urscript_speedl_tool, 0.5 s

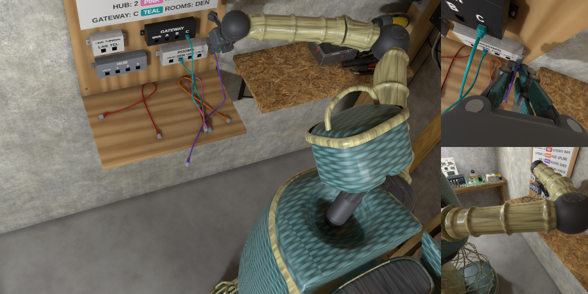R 115 1120 1182, -19 85 50, 91 -4 41, 12. Base. Camera 2260, 10 82 56, 99 -12 0

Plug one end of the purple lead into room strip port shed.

speedl(in_tool([-0.066, -0.004, 0.155, 0.00, 0.04, 0.07]), a=5)
rq_move(255)
set_base([0.000, 0.000, 0.000])
